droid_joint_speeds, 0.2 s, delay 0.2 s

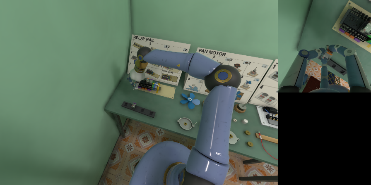R joints 4 55 72 88 131 -62 -18, 464 381 118, 1 26 -96, 0 -96 -26, 17, tips 0 -7 143, 19 10 145, -18 10 145. Torso joints 470. Base. Head 20 53. Camera 10 177 686, 57 21 -80, 35 -94 0

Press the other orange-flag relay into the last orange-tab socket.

[-0.25, 0.27, -0.17, -0.80, -0.11, -0.35, -0.47, 0.99, 0.000, 0.000, 0.000, 0.000, 0.000, 0.000, 0.000, 0.000, 0.000, 0.000, 0.000, 0.000, 0.00, 0.00, 0.00]
